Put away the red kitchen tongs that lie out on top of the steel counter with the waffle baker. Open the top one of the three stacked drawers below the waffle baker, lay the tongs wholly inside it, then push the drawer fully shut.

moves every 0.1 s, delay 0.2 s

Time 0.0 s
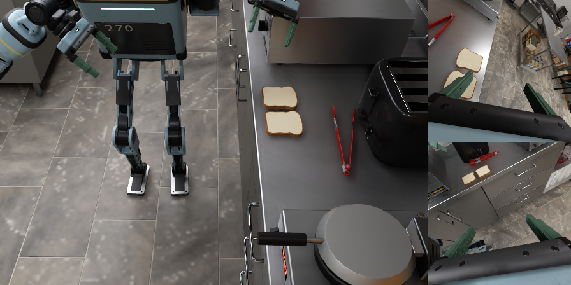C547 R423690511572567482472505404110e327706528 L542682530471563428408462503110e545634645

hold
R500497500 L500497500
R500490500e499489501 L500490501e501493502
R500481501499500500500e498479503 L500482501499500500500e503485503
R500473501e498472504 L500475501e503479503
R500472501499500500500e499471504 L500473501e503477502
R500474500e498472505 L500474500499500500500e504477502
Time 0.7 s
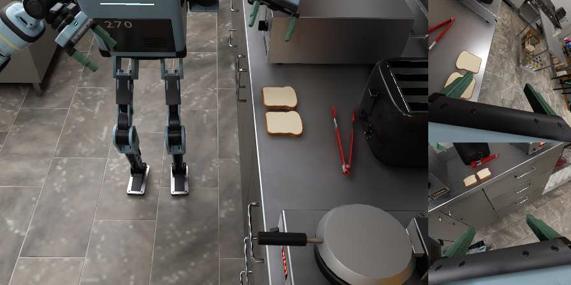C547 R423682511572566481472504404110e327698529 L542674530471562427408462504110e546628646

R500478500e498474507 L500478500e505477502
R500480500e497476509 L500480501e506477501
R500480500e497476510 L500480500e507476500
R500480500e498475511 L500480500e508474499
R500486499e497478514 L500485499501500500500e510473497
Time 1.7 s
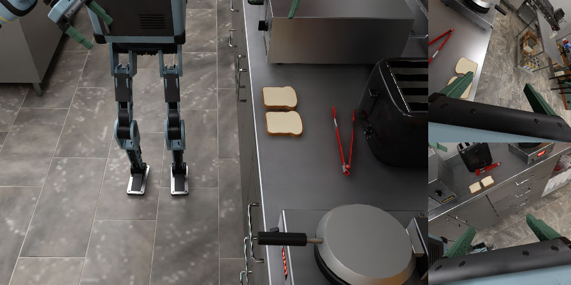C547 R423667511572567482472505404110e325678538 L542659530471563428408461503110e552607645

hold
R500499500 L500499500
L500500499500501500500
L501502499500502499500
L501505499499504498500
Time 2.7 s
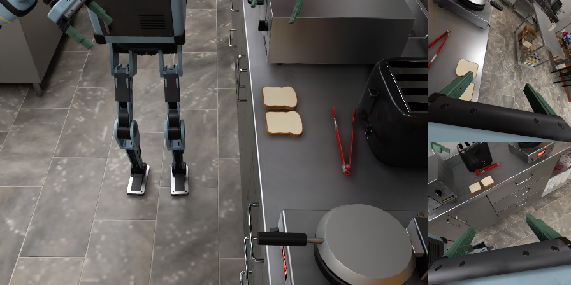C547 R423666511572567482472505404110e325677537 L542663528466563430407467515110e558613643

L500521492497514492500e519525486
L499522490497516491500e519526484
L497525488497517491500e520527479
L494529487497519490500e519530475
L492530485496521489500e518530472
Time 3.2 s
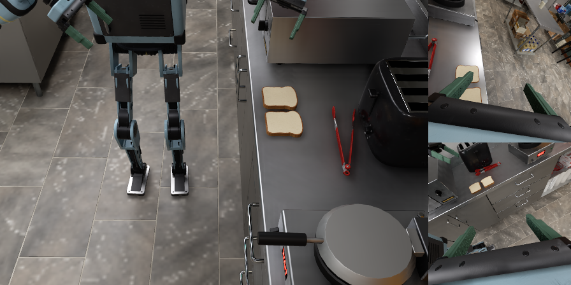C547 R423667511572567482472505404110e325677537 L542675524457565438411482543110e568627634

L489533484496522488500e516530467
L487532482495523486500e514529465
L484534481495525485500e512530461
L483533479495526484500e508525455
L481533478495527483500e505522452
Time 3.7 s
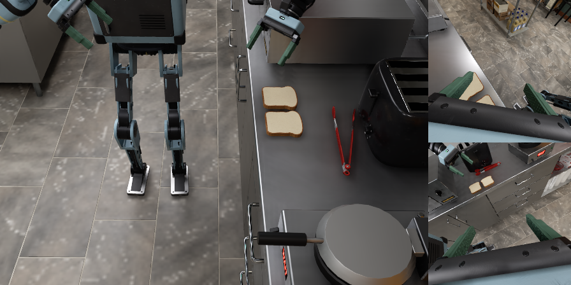C547 R423666511572567482472505404110e325677537 L536692514449572453436506577110e577644616

L479533478495528483500e501522452
L479528477494529482500e498519451
L479528477494530481500e494515449
L479524476494530480500e491510451
L480521476494529479500e487506450
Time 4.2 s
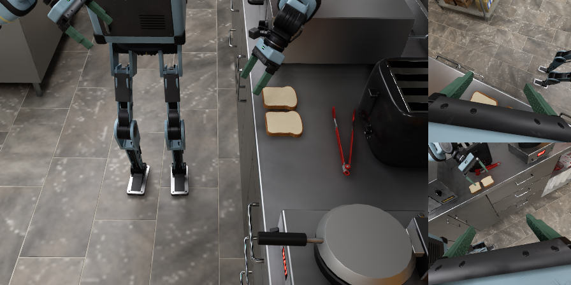C547 R423666511572567482472504404110e325677537 L525709502455584472491527596110e577654590

L481517475494529479500e484504452
L483513475494528479500e482499454
L485510475494527478500e480496457
L487506475494526478500e478494460
L488501475495525479500e477492464
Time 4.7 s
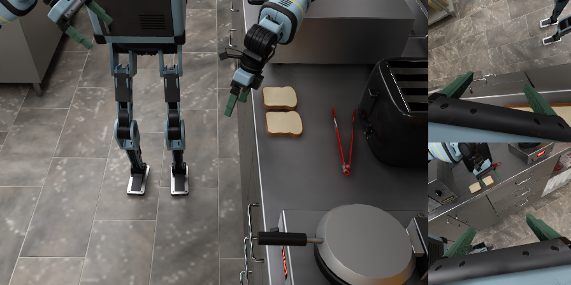C547 R423667511572567482472505404110e325677537 L515718489478596481552528581110e568655564

L490499476496523479500e477491467
L491496477496520480500e477490470
L492494479496518481500e479490475
L493491480496517483500e480490479
L494491482496514485500e481490482
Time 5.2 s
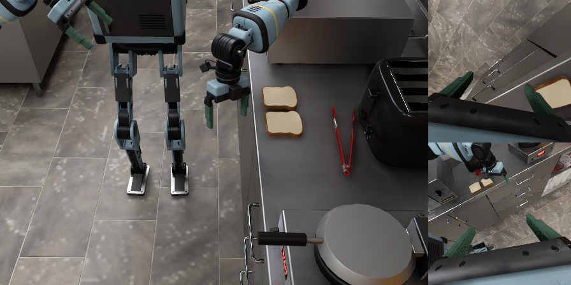C547 R423666511572567482472505404110e325677537 L510716476507597477587506549110e556651547

L494490484497512486500
L495492487498510488500
L496492489498508490500
L498494492498505493500
L498496495499503496500
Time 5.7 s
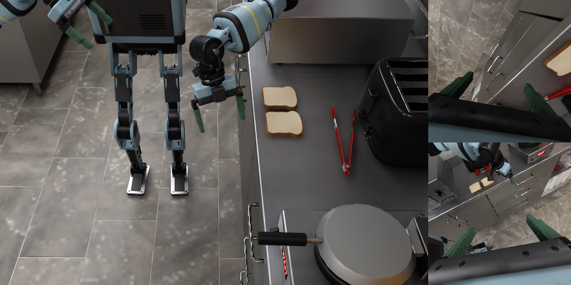C547 R423666511572567482472505404110e325677537 L507711467524592469594485529110e547646539

L499498498499502498500
hold
L500500500500500500500
hold
hold
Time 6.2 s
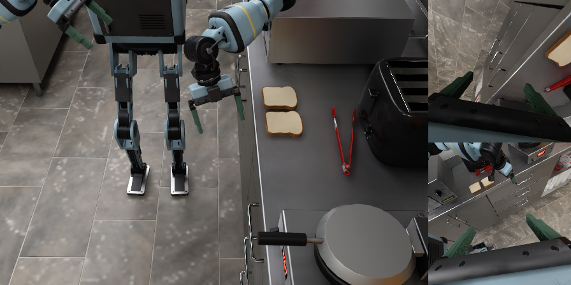C547 R423666511572567482472505404110e325677537 L507710466527590467595482526110e546646538

R500503499 L500504500e501506499
R500511499501500500500e500511496 L500512501501500500500e504525498
R500520499502500500500e501521493 L500522501502500500500e507544496
R500525499e501527491 L501527500e507554496
R500526499e500529492 L501527500e506555497
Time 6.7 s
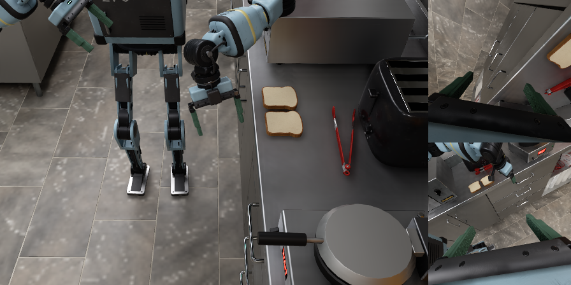C547 R423671510572567483472506404110e325682536 L507716467527591468595481526110e547656537

R500523500e501527492 L501523500e505548498
R500521501e501525492 L501521500e503543498
R500519501e502523492 L501518500e502539498
R500518500e502522492 L500517500e501537498
R500519500e501522493 L500518499e500537498
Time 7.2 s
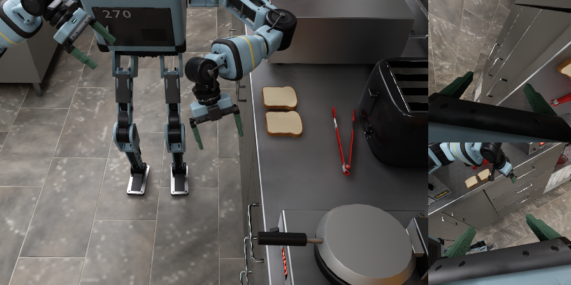C547 R423684510572567483472506404110e325697532 L507729467527591469595481526110e549682536

R500519501499500500500e501522494 L500519500e499539498
R500519501e502522494 L500518499499500499500e497541499
R500516501e502520494 L500515499e496540499
R500510500e502514493 L500510499499500500500e495536499
R501503500499500500500 L500502499e495524500
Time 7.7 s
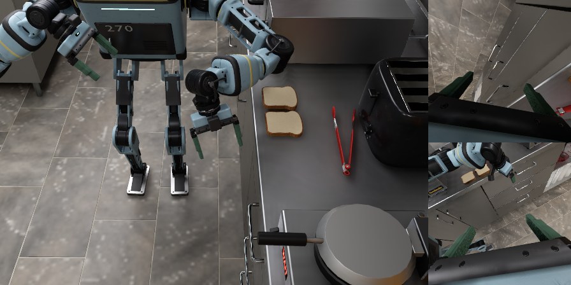C547 R423694511572567482472505404110e326708529 L507739466527591468595481526110e548703535

Le497510500
R500500501
hold
L500501500
L501501499500500499481
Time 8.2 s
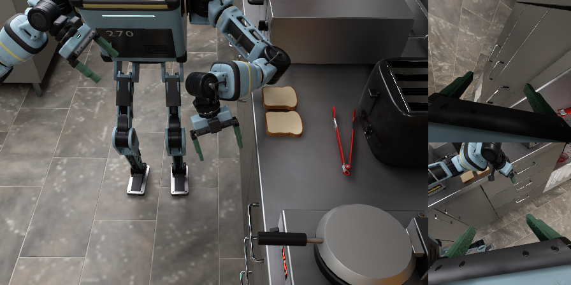C547 R423695511572567482472504404110e326710527 L507739466527591467595482526110e547709535

L502501496499501497500
L503502491499503494472
L505503485499506490500
L507503480498508487476
L509504477497508485500
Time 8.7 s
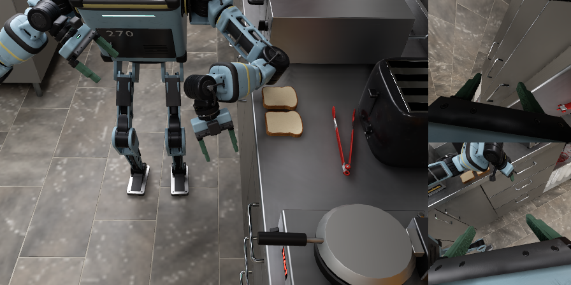C547 R423695511572567482471505404110e326710527 L508740462533587465594473522072e545708533

L509505476497508485476
L510506475497509484500
L510506474497509484500
L510509474497509484500
L510512474497509485500
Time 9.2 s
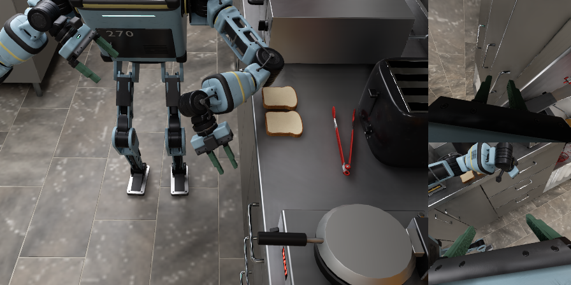C547 R423695511572567482471505404110e326710527 L513742449550573454585448510034e541707529

L510516474497509485500
L511519475498508486500e490503495
L509520482499505491500e491504496
L506517489499503496500e495505499
L503511496
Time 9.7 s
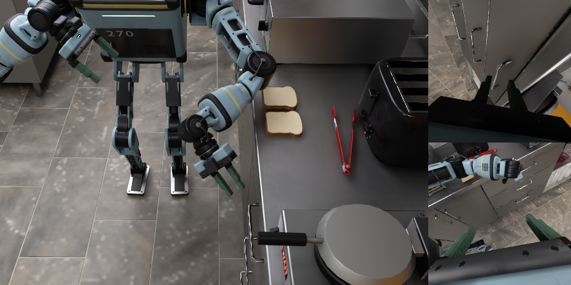C547 R423695511572567482471505404110e326710527 L519750436559558444570429501034e535709526

hold
hold
hold
L504504496
L508508491
L513512485
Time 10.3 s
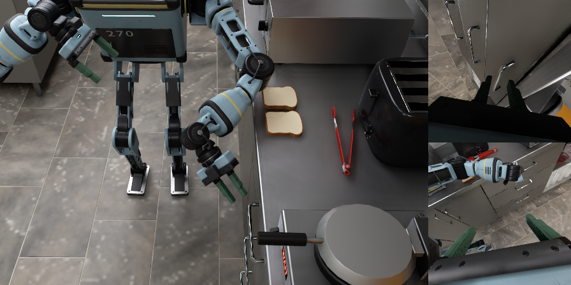C547 R423695511572567482472505404110e326710527 L520753435559557443570428500034e535710526

L516515482
L516515483
L514513486
L511510489
L507507492
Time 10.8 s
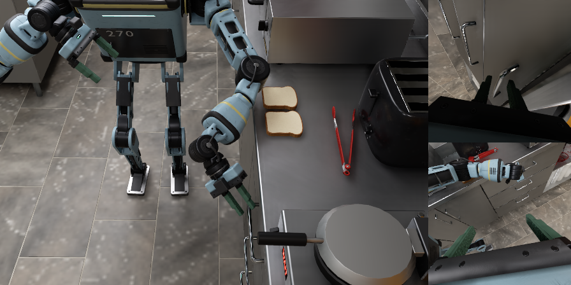C547 R423695511572567482471505404110e326710527 L527760427559557443569428500034e530712525

L504503496
hold
hold
L500500500500500500466
hold
hold
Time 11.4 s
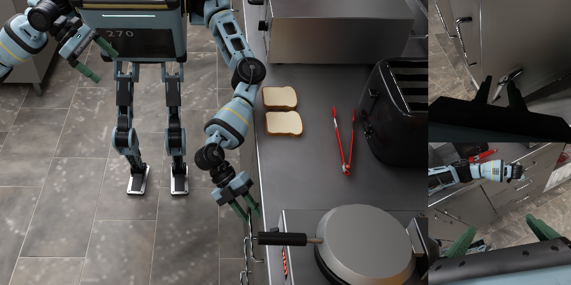C547 R423695511572567482472505404110e326710527 L530762424559557443570428500034e528712524

hold
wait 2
L499500500
L493500500
L484500500
L471500500500500501500
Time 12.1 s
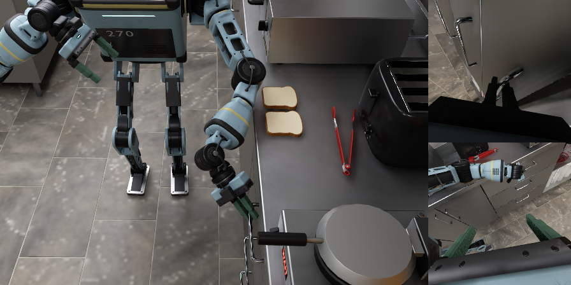C547 R423695511572567482472505404110e326710527 L530763424559557443570428500012e528712524

L460500500500500503500e481500492
L451500499499500505500e476500491
L444501499499500506500e471501490
L439501499499500508500
L438501499499500509500
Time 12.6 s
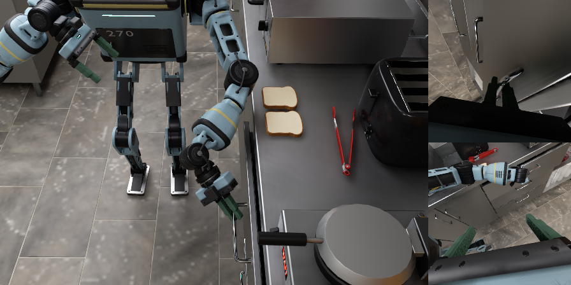C547 R424695511572567482472505404110e326710527 L514763424557559443572431500012e518713520

L439501499499500510500
L439501498499500510500
L438501498499500511500
L438501498498500512500e461496497
L439501498498500512500e461494498
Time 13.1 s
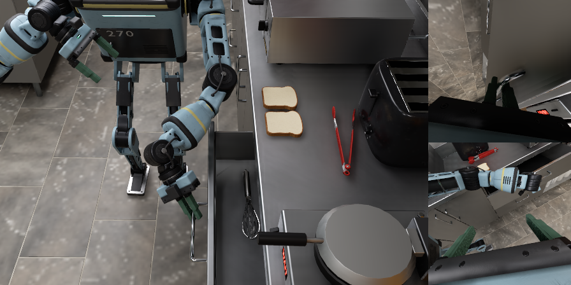C547 R424695511572567482471504404110e326710527 L483763424548568444582442500012e499714517

L441501497498500512500
L446501497498500512500
L455501497498500510500
L468501497498500507500
L477501497499500506520
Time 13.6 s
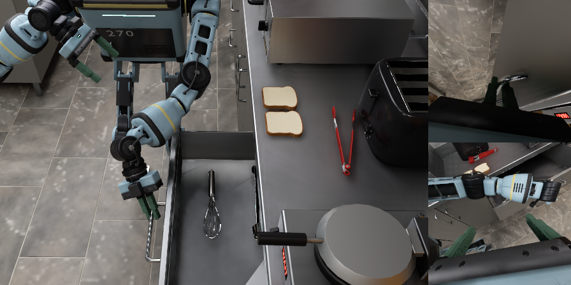C547 R423695511572567482472504404110e326710527 L455763424533576444592460500012e480710517

L487501497
hold
R500500500 L499500500499500501500
L500499501
L499495505
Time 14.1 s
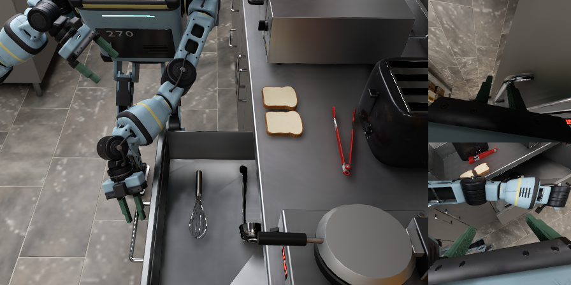C547 R423695511572567482472505404110e326710527 L446763423529577443594465501032e474709518

L496487510
L496476517
L497468522e528497495
L501464524
L505465523
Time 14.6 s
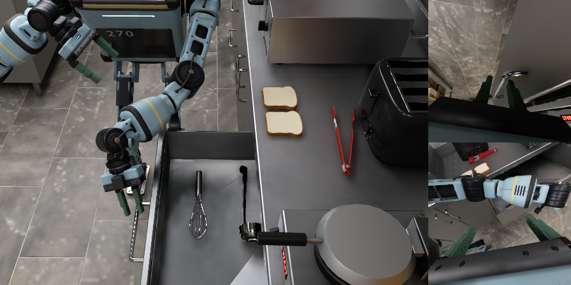C547 R423695511572567482472505404110e326710528 L445756429528577442594466501032e485710516

L507472519
L507481512
L504491506
hold
hold
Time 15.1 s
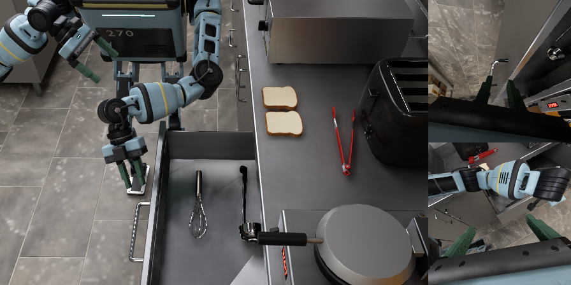C547 R423695511572567482472505404110e326710528 L447741439528577442594466501032e495709515

hold
R500499500 L500499500
R500494500e500495500 L500493499e496502502
R500486500e500486501 L500484499499500500500e492501507
R500478501499500500500e499478503 L500477500e489496510
R500473501e499473503 L500472500e487491510
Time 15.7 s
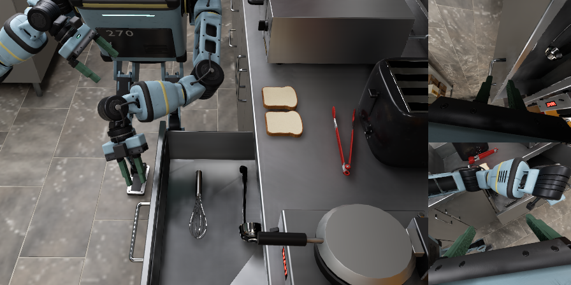C547 R423693511572567482472505404110e326707528 L447739439528577443594466501032e493709516

R500472500e500472503 L501471500e487488509
R500475500e500474504 L500474500e488486509
R500478500e499476506 L500479500e489485510
R500482500e498478508 L500483500e488486512
R500487499e496481511 L500489500e487487513
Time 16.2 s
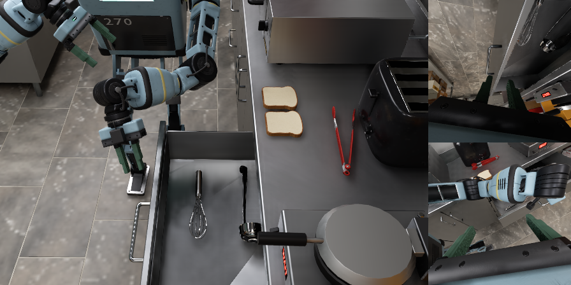C547 R423679511572566481472504404110e326692529 L447724438528577442594466501032e486702521

R500496499501500500500e497490510 L500500501501500499500e488495512
R500502499 L500505501e492502507
Le498504502
hold
L500497500
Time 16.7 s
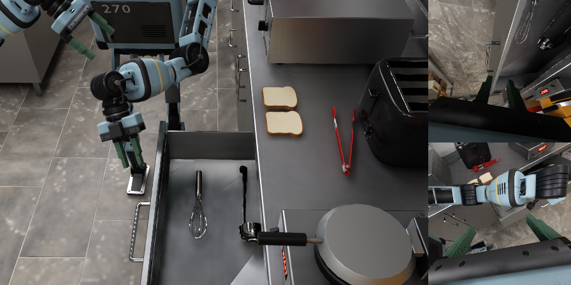C547 R423676511572567482472505404110e325688533 L448722439529577443594465501032e482699526

L500499500
L504496495498501499500
L509491489495502497500
L516485482491503494500
L522479476488504492500
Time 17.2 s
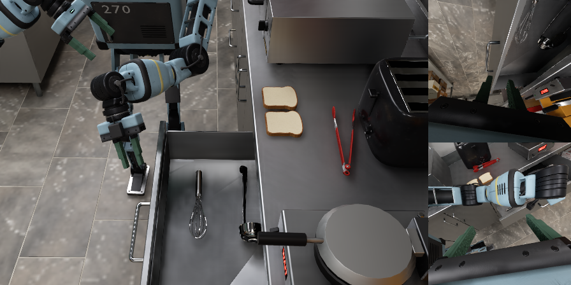C547 R423675511572567482472505404110e325688533 L449720437529575441593464500032e483699525

L525475473486504490500
L526473473486505489500
L525471474486506488500
L523469476486506487500
L523469479487506487500
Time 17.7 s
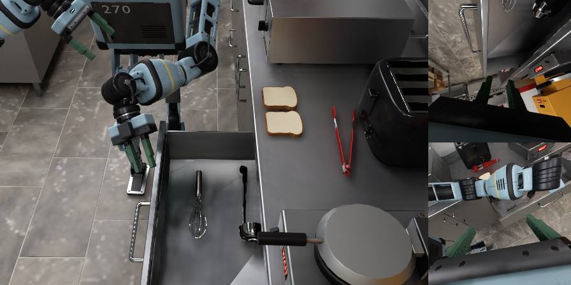C547 R423675511572567482472505404110e325688533 L461708424535554424586449503032e492696523

L522470481487506486500
L521469483488506486500
L519470485489506486500
L518469487489506485500e521490499
L517470488490506484500e522489499
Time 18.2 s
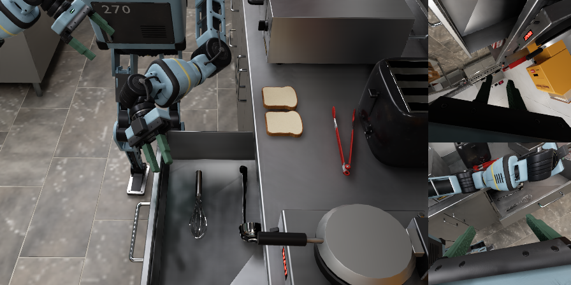C547 R423675511572567482472505404110e325688533 L472692414536526410571430508032e502692522

L516472490491506484500e521490500
L515473492491506484500
L514473493492506483500
L514476494493506483503
L513477496493506483500
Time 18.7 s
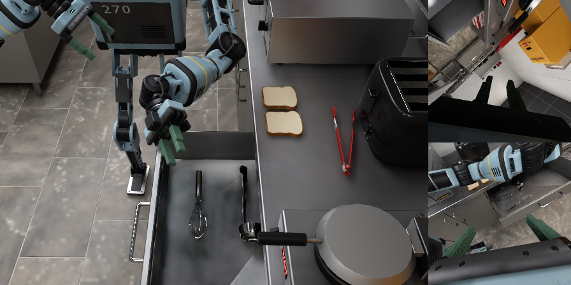C547 R423675511572567482472505404110e325687533 L481677408529500404549414515032e513687522

L512479497494506483500
L511480498495505482500
L511481499495505482503
L511485500496505482500
L511487500496505482500
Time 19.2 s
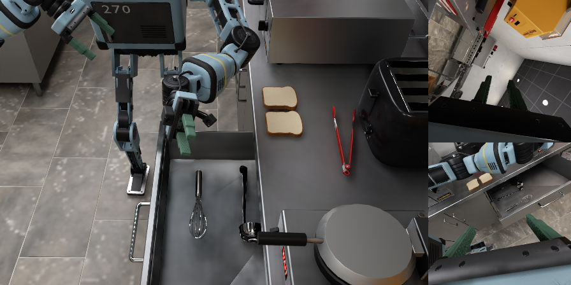C547 R423675511572567482472505404110e325687533 L488665406516482403520404521038e523683524

L511488501497505482500e520488506
L511491501498505481503e520487507
L512492502498504481500e519489507
L513496503499504481500
L514498503500504482500
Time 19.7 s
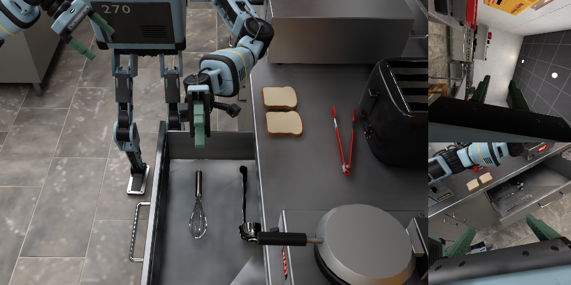C547 R423675511572567482472505404110e325687533 L494659407499474404489404526041e533677527

L515499503500504482503
L515502504501503481500
L516504505501503481500
L518505506502503481500
L520508506503503481504
